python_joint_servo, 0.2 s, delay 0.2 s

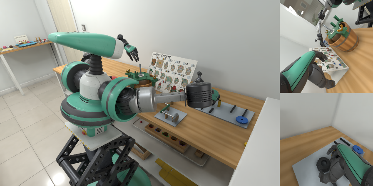R joints 119 58 -123 92 50 -56 122, 668 -372 43, 37 20 -91, 49 -87 0, 45, tips 14 6 121, 15 88 122, 6 43 74, -10 40 66, -21 39 60. L joints 108 46 -77 48 135 -95 -100, 627 284 224, 23 -29 -93, 27 94 -23, 76, tips 16 -1 124, 24 -93 126, 6 -92 125, -10 -40 66, -21 -39 60. Torso joints 153. Base. Camera -267 -662 669, 60 61 -52, 68 -73 -9
right.servo_j([2.073, 1.018, -2.153, 1.607, 0.871, -0.970, 2.134])
right.gripper.move(0.045)
right.move_thumb(0.014, 0.006, 0.121)
right.move_index(0.015, 0.088, 0.122)
right.move_middle(0.006, 0.043, 0.074)
right.move_ring(-0.010, 0.040, 0.066)
right.move_little(-0.021, 0.039, 0.060)
left.servo_j([1.877, 0.809, -1.351, 0.841, 2.348, -1.662, -1.746])
left.gripper.move(0.076)
left.move_thumb(0.016, -0.001, 0.124)
left.move_index(0.024, -0.093, 0.126)
left.move_middle(0.006, -0.092, 0.125)
left.move_ring(-0.010, -0.040, 0.066)
left.move_little(-0.021, -0.039, 0.060)
torso.move(0.153)
base.move(0.000, 0.000, 0.000)

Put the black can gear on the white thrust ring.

right.servo_j([2.012, 0.996, -2.151, 1.579, 0.826, -0.937, 2.183])
right.gripper.move(0.037)
right.move_thumb(0.014, 0.011, 0.112)
right.move_index(0.015, 0.083, 0.114)
right.move_middle(0.006, 0.043, 0.075)
right.move_ring(-0.010, 0.041, 0.066)
left.servo_j([1.877, 0.808, -1.351, 0.840, 2.348, -1.662, -1.746])
left.move_thumb(0.016, -0.001, 0.125)
left.move_middle(0.006, -0.093, 0.125)
